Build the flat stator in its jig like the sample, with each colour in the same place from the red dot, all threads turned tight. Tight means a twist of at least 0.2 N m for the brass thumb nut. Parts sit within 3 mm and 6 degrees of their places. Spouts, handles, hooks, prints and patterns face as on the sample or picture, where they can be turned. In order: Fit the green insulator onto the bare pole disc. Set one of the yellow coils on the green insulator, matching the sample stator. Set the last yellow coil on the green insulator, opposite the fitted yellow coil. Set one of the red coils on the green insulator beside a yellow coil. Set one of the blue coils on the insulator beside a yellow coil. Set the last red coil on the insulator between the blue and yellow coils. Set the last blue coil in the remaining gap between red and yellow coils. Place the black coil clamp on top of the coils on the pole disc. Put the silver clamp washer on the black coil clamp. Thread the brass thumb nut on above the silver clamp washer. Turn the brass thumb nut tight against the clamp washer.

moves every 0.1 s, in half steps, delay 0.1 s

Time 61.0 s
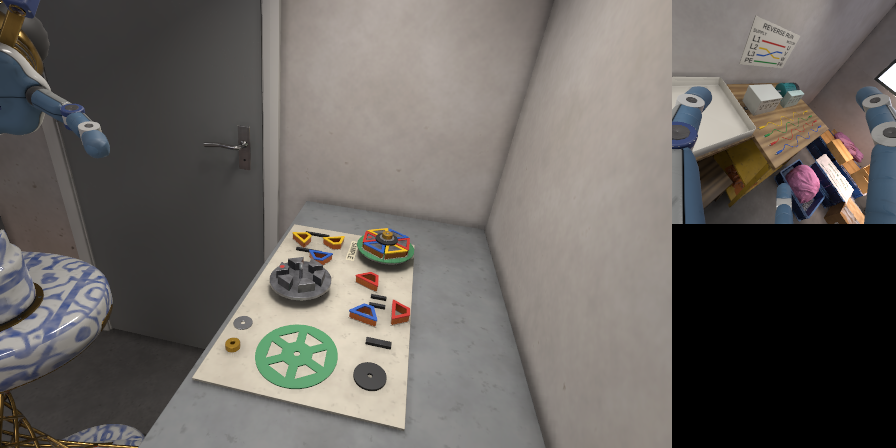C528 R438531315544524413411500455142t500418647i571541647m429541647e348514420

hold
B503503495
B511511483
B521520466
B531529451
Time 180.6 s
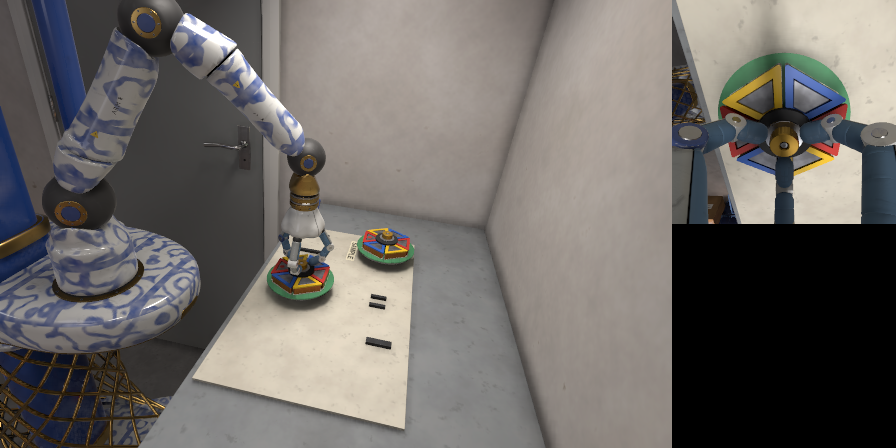C528 R494626425500600501573500432034t500475633i522512633m479513632e433511413

R499504498500522500500t500512500i489494500m510494500
R500502500500544500500t500502498i495497497m504497497
R502502499500562500500t500507493i488494490m511493490
R501502497500570500500t500513488i481490482m518488482
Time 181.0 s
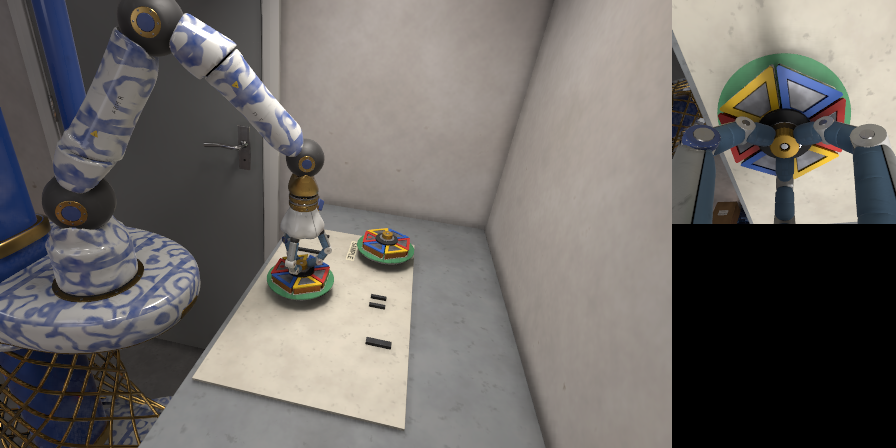C528 R494627425501600501561500421021t500482634i517509634m484511634e433511414

R500500500500568500500i480492483m517487483
R500498500500558500500i479494484m516485484
R500498500500534500500i478496484m515483484
Ri477498484m514481484
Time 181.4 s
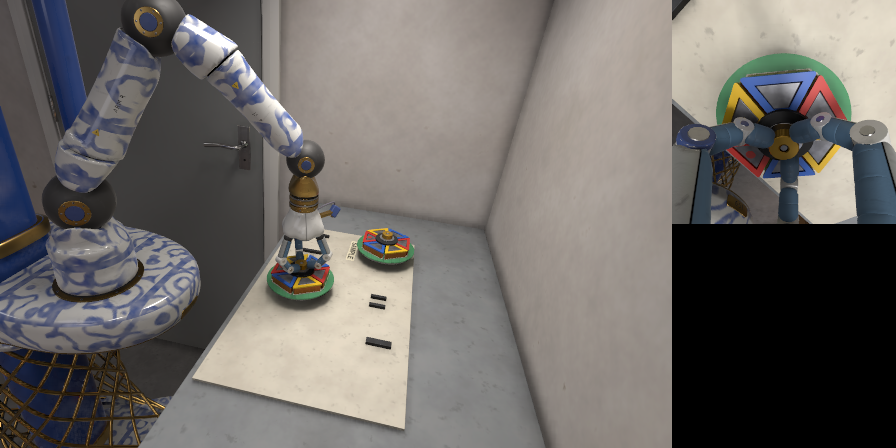C528 R494627425501600501518501402021t500482631i518504632m487514632e433511417

Rm513480484
hold
Rt500513491i476500484m513479484
Rm512478484
hold
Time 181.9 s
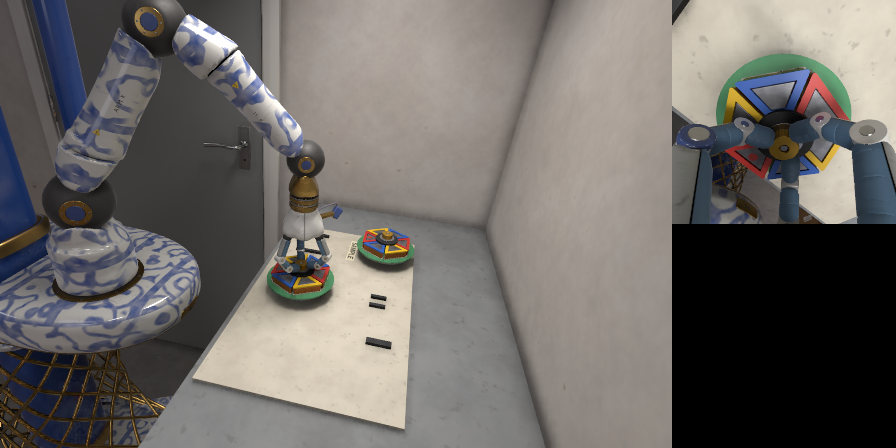C528 R494627425501600501514501401021t500482631i518504632m487515632e433511417

R497496499i476501484m512477483
hold
hold
R497496499t500507495i489497493m508488492
R497492499t500501500i501497500m502502500
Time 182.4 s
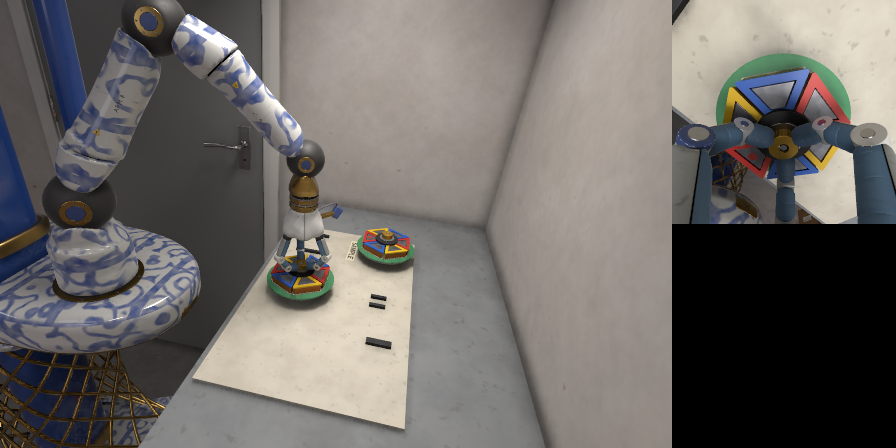C528 R494627425501600501514501401020t500482632i516507632m485511632e433511417

R497482499t500499500i502498500m501503500
R500466500t500499500i502499500m500503500
R500446500500496494500t500498499i502500499m499503500
R498432501499488487500t500493500i506505500m493503500
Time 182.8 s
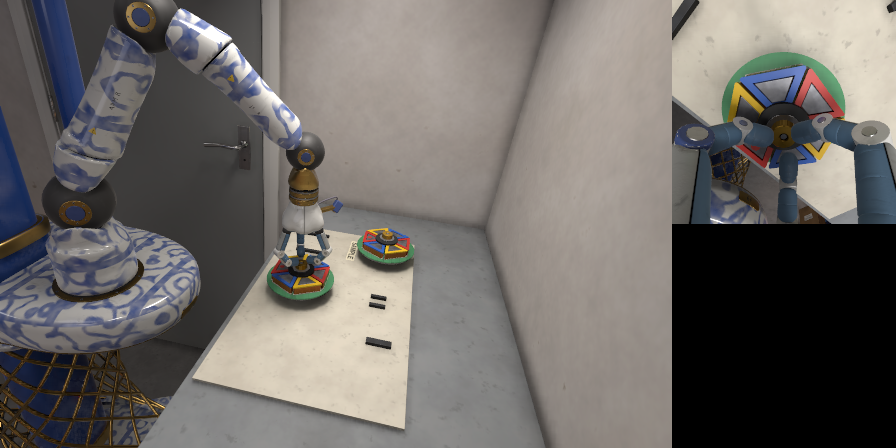C528 R494622425502600501513501401023t500480632i518505632m486514632e431510416

R496430500500480478500t500488501i510509501m488504501
R497436499499472472500t500486506i513511508m484505508
R497440499499468470500t500483513i511510511m486504511
R496442502499468470500t500483512i514510512m483507512
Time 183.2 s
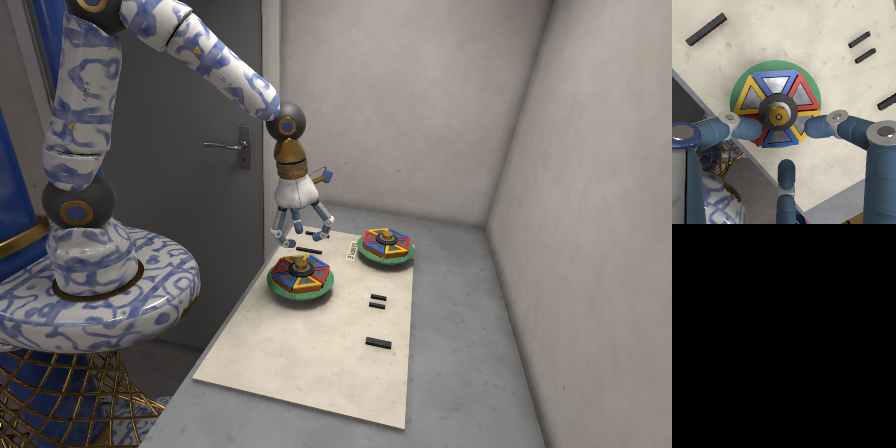C528 R494607425519598502530496405051t500467636i530515637m472518637e416504411

R496446502499470470500t500483507i516511507m483508507
R497452499499474472500t500485503i515509504m485508504
R499466498501480480500m490505501
R499480498500488489500
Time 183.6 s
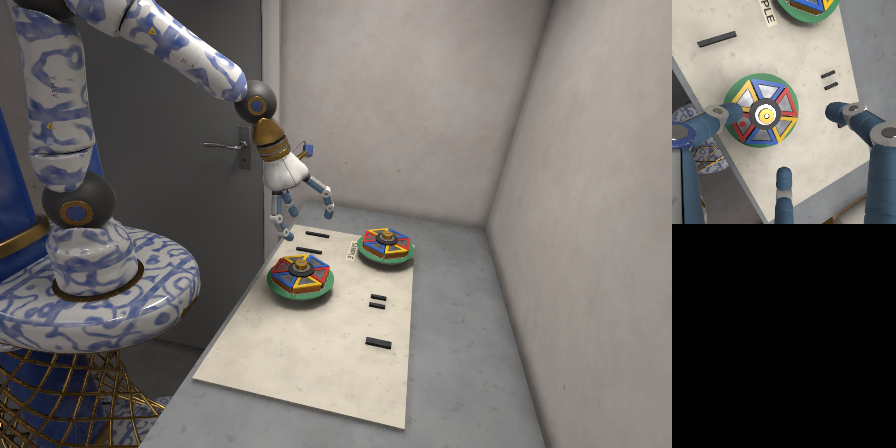C528 R494596425539592507547487413093t500446647i548527647m453527647e401501405

R502490499t500498500
R500496500499498498500
R500500500
hold
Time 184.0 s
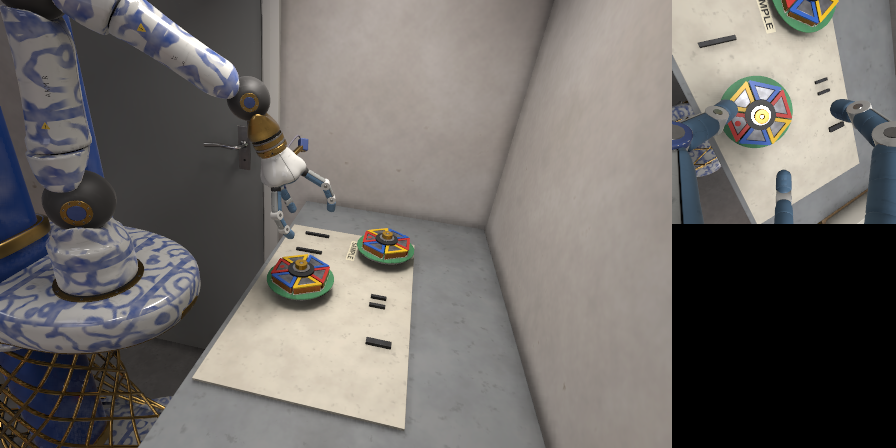C528 R494594425542591508550485415099t500442647i550529647m450529647e398501403

hold
hold
R500502500
hold
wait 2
